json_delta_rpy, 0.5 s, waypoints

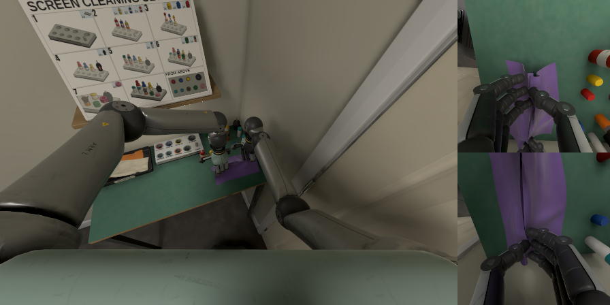R 610 -102 66, 0 0 -100, 94 34 0, 0, tips 0 -15 144, 23 -2 145, 0 1 147, -23 -5 144. L 548 47 67, 0 1 -100, 94 34 1, 0, tips 0 0 143, 23 -23 145, 0 -17 147, -23 -4 145. Base. Head 0 54. Camera 129 0 783, 58 0 -81, 0 -100 0

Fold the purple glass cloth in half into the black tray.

{"right": {"position": {"x": -0.6, "y": 1.2, "z": 7.8}, "rotation": {"roll": 0.0, "pitch": -0.9, "yaw": -0.5}, "thumb": {"thumb_x": 0.0, "thumb_y": 4.1, "thumb_z": -1.7}, "index": {"index_x": 0.0, "index_y": -0.2, "index_z": -0.1}, "middle": {"middle_x": 0.0, "middle_y": -4.7, "middle_z": -1.7}, "ring": {"ring_x": 0.0, "ring_y": 0.7, "ring_z": 0.8}}, "left": {"position": {"x": 0.5, "y": 0.8, "z": 6.9}, "rotation": {"roll": 0.0, "pitch": -0.8, "yaw": -0.5}, "thumb": {"thumb_x": 0.0, "thumb_y": -3.5, "thumb_z": -1.8}, "index": {"index_x": 0.0, "index_y": -0.3, "index_z": 0.4}, "middle": {"middle_x": 0.0, "middle_y": 4.9, "middle_z": -1.3}, "ring": {"ring_x": 0.0, "ring_y": 0.4, "ring_z": -0.1}}, "base": {"forward": 0.0, "left": -0.1, "turn_left": 0.0}}
